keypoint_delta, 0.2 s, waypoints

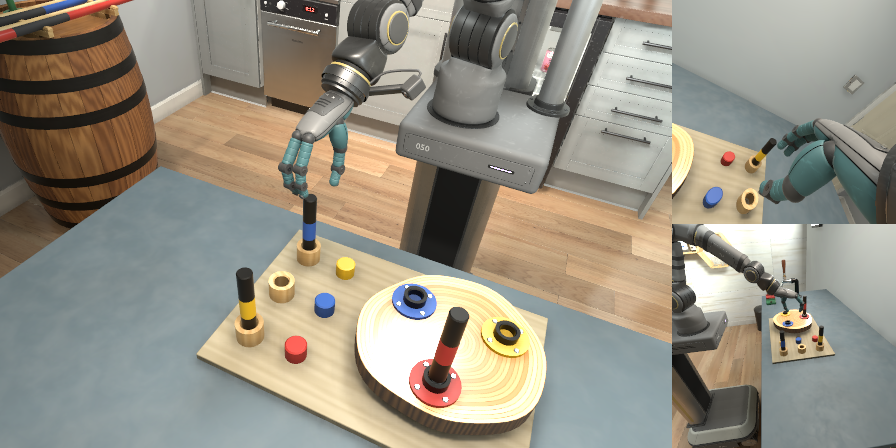R -3 355 502, 1 97 -24, -74 -16 -65, 45, tips 13 10 104, 20 68 105, 5 68 105. Base. Camera 577, 4 64 76, 100 -6 0

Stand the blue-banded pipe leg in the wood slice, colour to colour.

R493523536498500552498515537t500500500i500501500m500500500
